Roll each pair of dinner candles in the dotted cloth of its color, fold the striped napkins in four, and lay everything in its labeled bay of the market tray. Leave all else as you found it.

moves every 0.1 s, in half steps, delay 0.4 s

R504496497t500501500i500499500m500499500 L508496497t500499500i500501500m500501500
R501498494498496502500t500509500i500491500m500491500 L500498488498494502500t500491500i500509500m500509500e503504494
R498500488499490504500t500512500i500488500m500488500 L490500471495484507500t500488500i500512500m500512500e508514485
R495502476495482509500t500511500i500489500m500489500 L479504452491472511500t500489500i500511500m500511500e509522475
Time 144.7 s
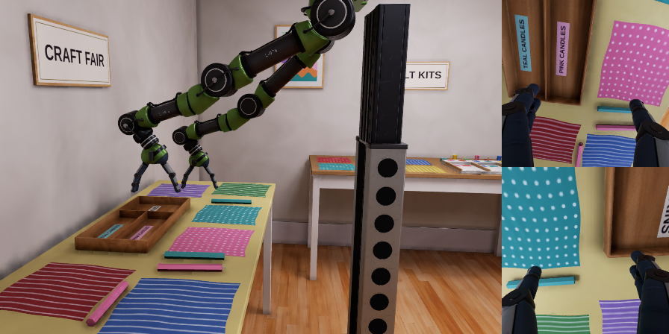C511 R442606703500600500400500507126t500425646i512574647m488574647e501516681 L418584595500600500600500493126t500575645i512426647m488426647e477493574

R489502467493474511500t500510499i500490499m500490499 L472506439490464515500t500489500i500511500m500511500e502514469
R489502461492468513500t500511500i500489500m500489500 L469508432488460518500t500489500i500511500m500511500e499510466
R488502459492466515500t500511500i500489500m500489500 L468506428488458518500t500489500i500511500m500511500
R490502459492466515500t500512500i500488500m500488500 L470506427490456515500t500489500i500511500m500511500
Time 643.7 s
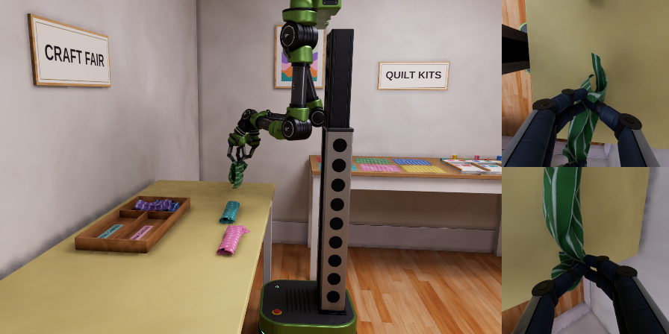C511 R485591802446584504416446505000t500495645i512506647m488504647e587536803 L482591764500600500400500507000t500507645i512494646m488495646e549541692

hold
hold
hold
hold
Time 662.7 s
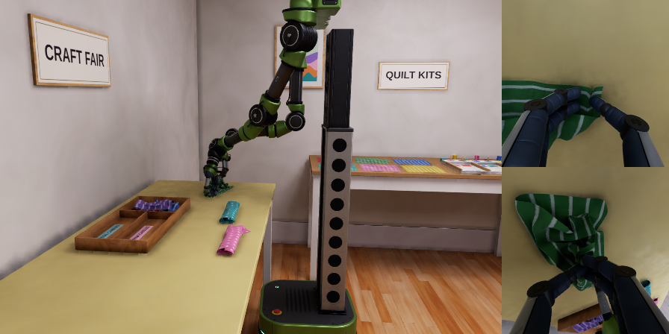C511 R457615792497593463588484455000t500492644i512504646m488503646e558541802 L450629755500600500457500410011t500514645i512486646m488486647e514529723

Lt500496500i500504500m500505500
Lt500496500i500505500m500506500
Lt500501500i500505500m500501500
Li500506500
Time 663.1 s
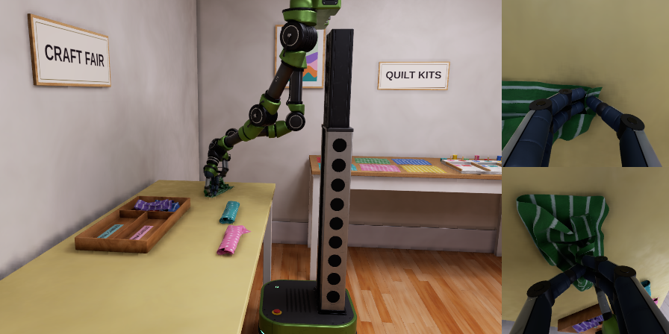C511 R457615792497593463588484455000t500492644i512504646m488503646e558541802 L450629755500600500457500410002t500510645i512491646m488491647e514529723

Lt500498499i500504499m500503499
Lt500492497i500505497m500507497
Lt500486494i500508495m500511495
Lt500482491i500512493m500514493
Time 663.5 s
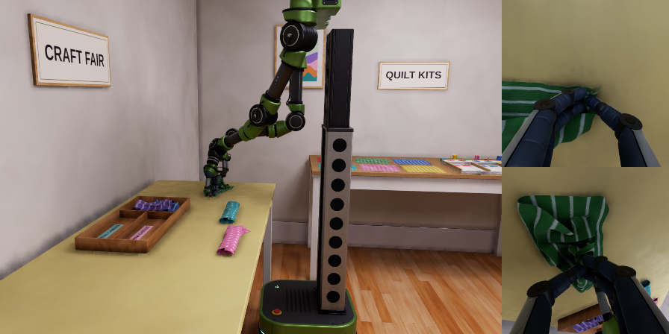C511 R457615792497593463588484455000t500492644i512504646m488503646e558541802 L450629756500600500457500410000t500510646i512495647m488493647e514529723

Lt500483492i500512494m500513494
hold
hold
hold
R502488500506494501500 L505486493500512500500
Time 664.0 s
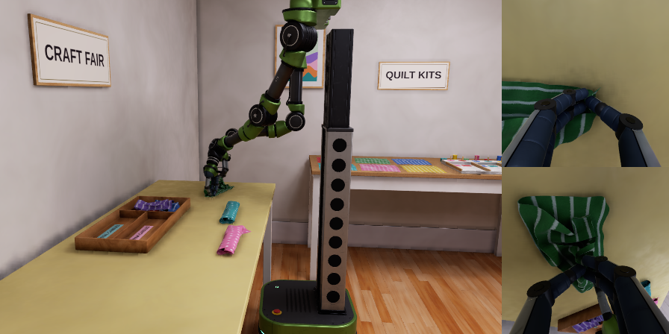C511 R457615792497593463588484455000t500492644i512504646m488503646e558541802 L450629755500600500457500410000t500508645i512496646m488495646e513529723

R504478501510490503500 L504468487500522500500
R506468503513486504500 L506454483500530500500
R506466503515486504500 L506446481500534500500
R504466503515486504500 L506446481500534500500
R504468503514486502500 L504446481500534500500
R504468503514486502500 L504448481500532500500
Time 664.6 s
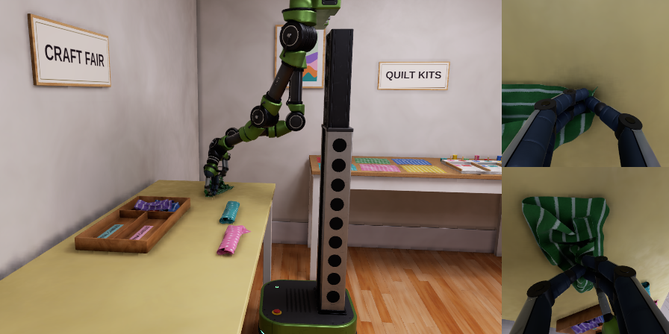C511 R457613792498594466589486457000t500492644i512504646m488503646e560541802 L450626754500600500450500413000t500507645i512496646m488495646e519532718

R506466503514486502500 L506448481500532500500
R512462500512488502500 L513446480500534500500
R520458497510488503500 L523444479500536500500
R524454495510490501500 L529442476500536500500
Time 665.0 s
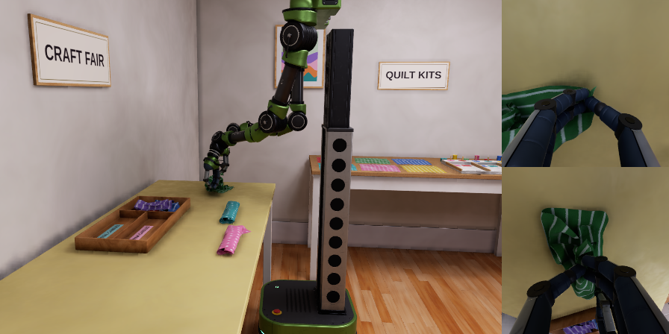C511 R458608793498596473593491463000t500492644i512504646m488503646e561541802 L451618752500600500435500424000t500507645i512496646m488495646e525536712

R525454493508490501500 L533442475500536500500
R525454493508490501500 L531442476500534502500
R525454493508490501500 L531442478500534500500
R526454495508490501500 L531442478500536500500
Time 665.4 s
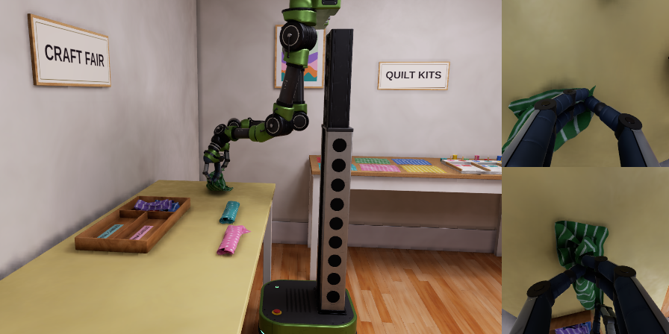C511 R460601794499598481596495471000t500492644i512504646m488503646e565540803 L453607748500600500420500441000t500507645i512496646m488495646e534539703

R526454495508492501500 L531442478500536500500
R525454493508492501500 L531442476500536500500
R525454493510490501500 L531442476500534500500
R527454494510490499500 L531444476500536500500
